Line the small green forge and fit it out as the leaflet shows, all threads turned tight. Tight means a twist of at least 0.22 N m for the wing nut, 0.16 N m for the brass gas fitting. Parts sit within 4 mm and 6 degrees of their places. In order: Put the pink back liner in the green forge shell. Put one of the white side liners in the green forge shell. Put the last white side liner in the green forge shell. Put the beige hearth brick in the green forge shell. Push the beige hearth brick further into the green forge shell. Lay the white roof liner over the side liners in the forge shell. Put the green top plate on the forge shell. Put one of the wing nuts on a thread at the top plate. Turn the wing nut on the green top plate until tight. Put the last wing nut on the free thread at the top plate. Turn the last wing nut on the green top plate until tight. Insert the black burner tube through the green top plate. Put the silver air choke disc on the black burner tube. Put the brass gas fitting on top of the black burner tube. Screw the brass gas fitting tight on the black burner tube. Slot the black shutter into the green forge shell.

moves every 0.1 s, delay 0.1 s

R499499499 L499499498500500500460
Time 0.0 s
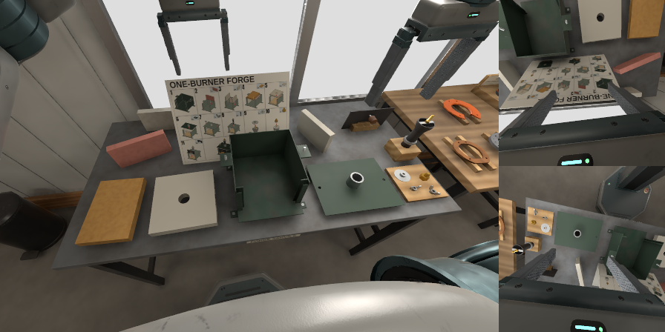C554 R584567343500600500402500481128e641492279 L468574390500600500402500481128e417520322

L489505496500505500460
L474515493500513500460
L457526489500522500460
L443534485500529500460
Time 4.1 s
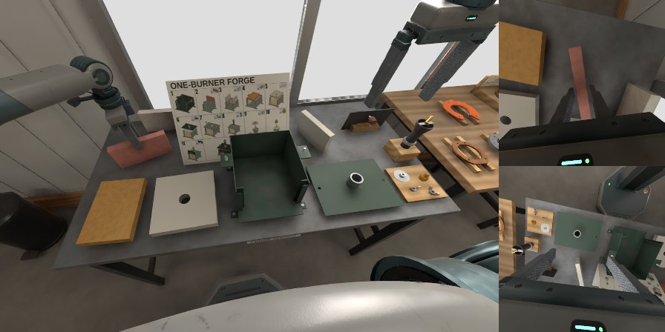C554 R585568343500600499402500481128e641492280 L399634373500600500455500589033e364555296

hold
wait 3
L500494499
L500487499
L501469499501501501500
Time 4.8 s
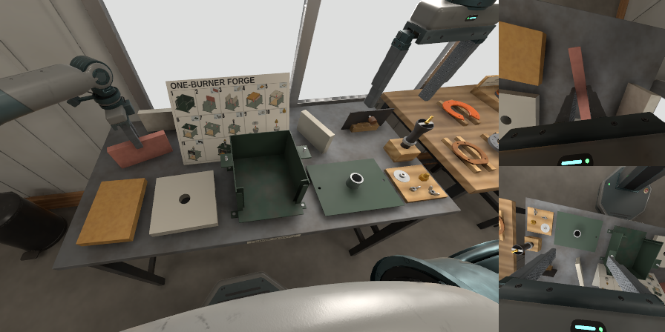C554 R585568343500600499402500481128e641492280 L399633373500600500455500589025e364554296

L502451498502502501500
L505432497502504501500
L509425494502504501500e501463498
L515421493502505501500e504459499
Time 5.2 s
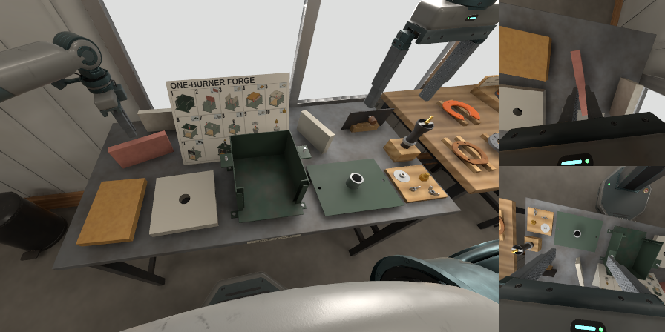C554 R585568343500600499402500481128e641492280 L401614373499600502458497591000e363545295

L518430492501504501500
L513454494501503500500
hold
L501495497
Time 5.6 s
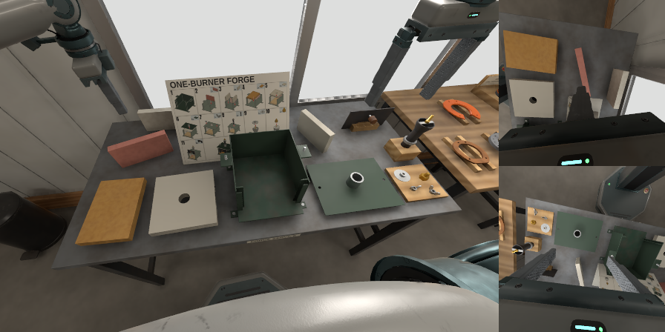C554 R584567343500600499402500481128e641492280 L405595371498600504461495592000e363535295

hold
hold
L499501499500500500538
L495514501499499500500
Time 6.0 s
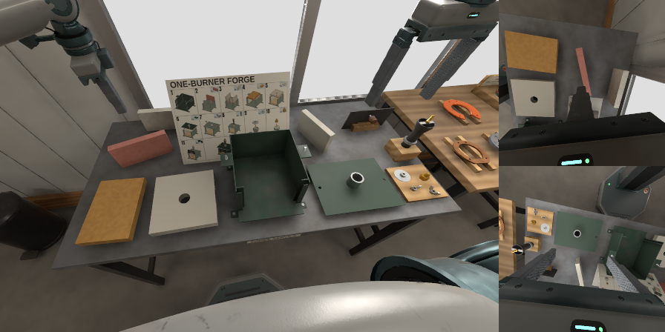C554 R585567343500600499402500481128e641492280 L405595370499600504462496592000e363535294

L490529504499498499500
L487544505498497499500
L487550505498496499500
L490548503498496499500
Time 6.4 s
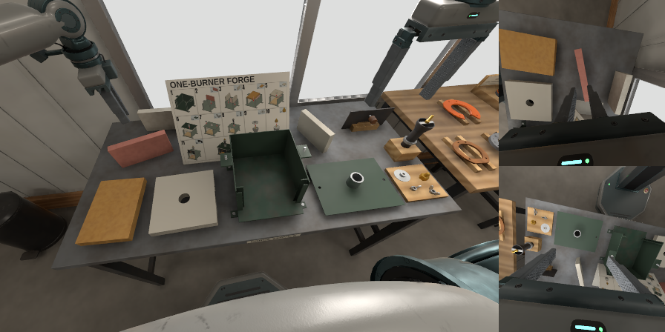C554 R585567343500600499402500481128e641492280 L402608372500600502459498591038e363542295

L493540502e503519506
L496525501499498500500
L498511500
hold
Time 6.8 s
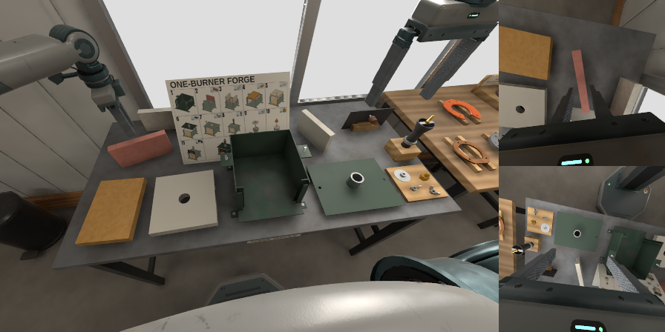C554 R585567343500600499402500481128e641492280 L400618373500600500456500590038e364547296

hold
hold
L500511499
L500522498
L500530498
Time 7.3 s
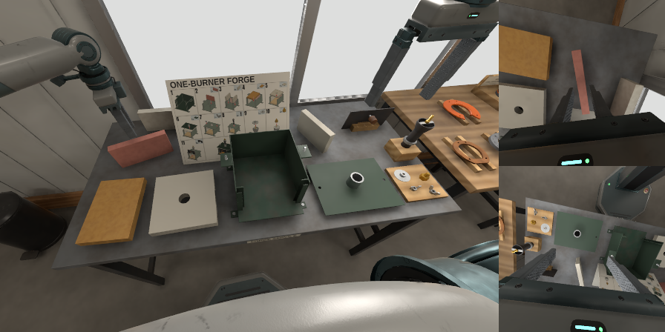C554 R585567343500600499402500481128e641492280 L400622373500600500456500590038e363548296

L500529499
L500527499
L500524499
L500516499
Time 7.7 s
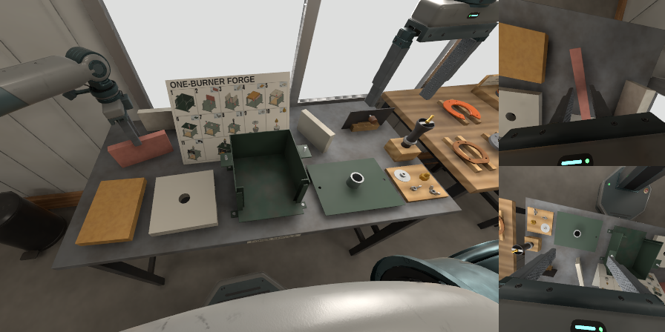C554 R585567343500600499402500481128e641492280 L400631373500600500456500590038e364554297

L500508499
hold
hold
hold
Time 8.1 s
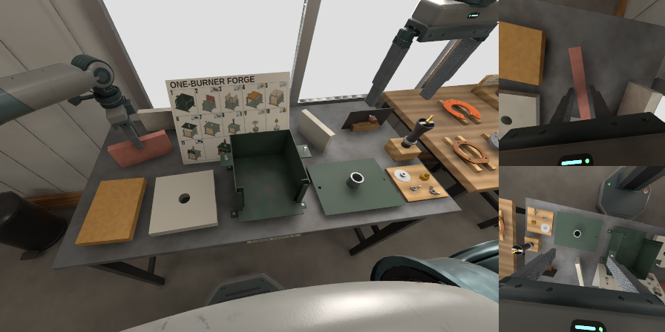C554 R585567343500600499402500481128e641492280 L400634373500600500456500590038e364555297

L500499499501500500462
hold
hold
hold
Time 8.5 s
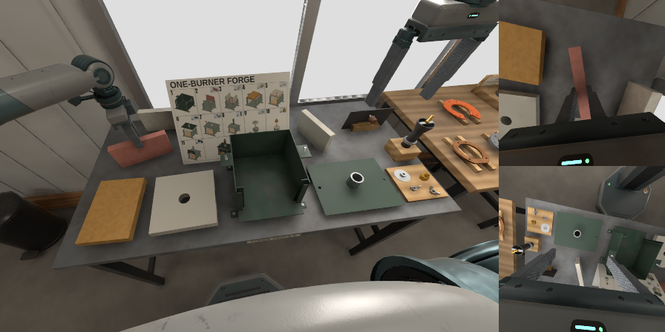C554 R585567343500600499402500481128e641492280 L400634373500600500456500590025e364555296

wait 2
L500494499
L500487499e501491502
L500469499501501500500
L502451498501502500500
L505433497502504501500
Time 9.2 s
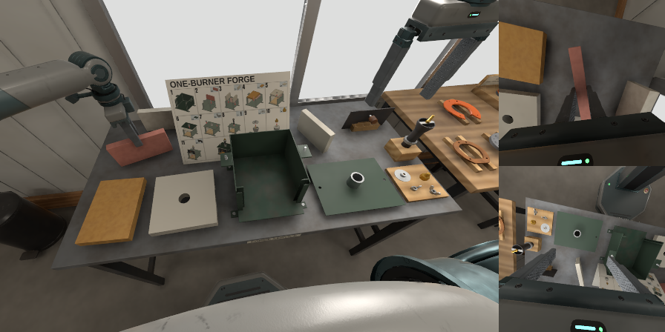C554 R585567343500600499402500481128e641492279 L400628373500600501457499590025e363550296

L509423495502504501500
L515419493502505501500e503460498
L522419490502505501500e507459501
L532423487502505501500e510459502
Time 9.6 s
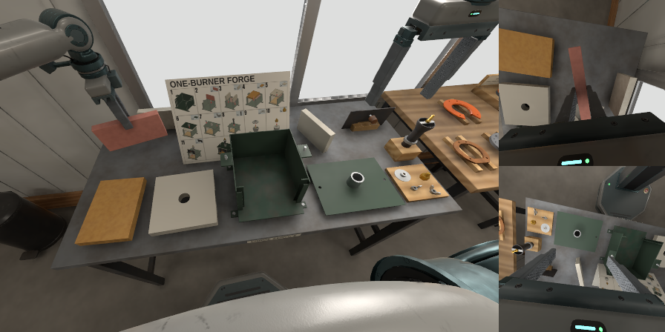C554 R585567343500600499402500481128e641491279 L404603372499600503461496592025e363537295

L541428483502505501500e514463505
L551437480502505501500e517466507
L559446477502505501500e521470511
L567458476502505501500e526473515
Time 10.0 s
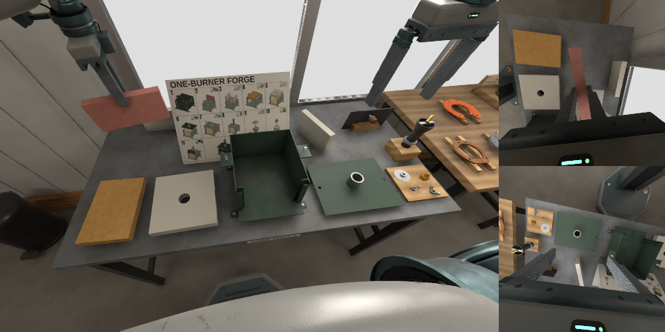C554 R585567343500600499402500481128e641492280 L418580366498600506467493594025e368525297

L573469476503505500500e530476518
L577481476502505500500e535480522
L579490477502505500500e540484525
L581499479502505500500e545488528
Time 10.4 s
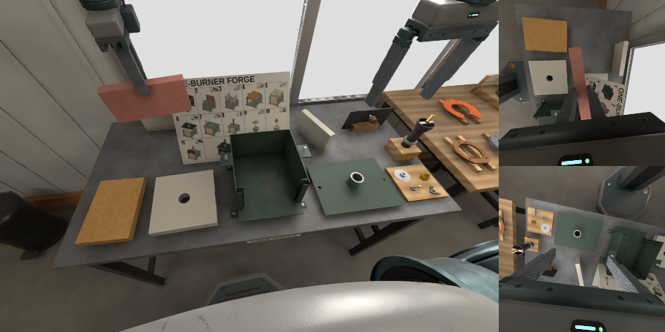C554 R585567343500600499402500481128e641492280 L442570358497600509472490596025e379517303

L582506482503505500500e550491530
L581512486503505500500e554494530
L581516489503505500500
L579520493503505500500
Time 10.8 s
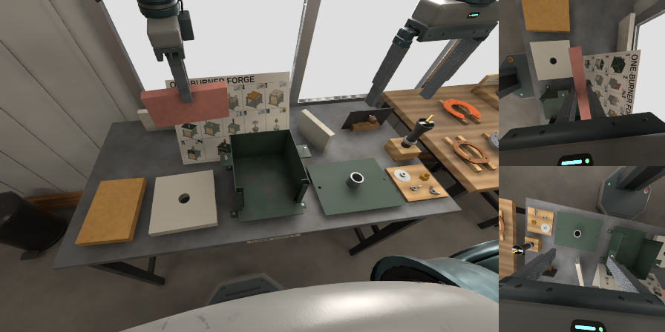C554 R584567343500600499402500481128e641492280 L470573353497599512478487597025e397515313

L579523498503505500500
L575525504502504500500
L570525509502504500500e565513521
L558522513502504500500e557513516
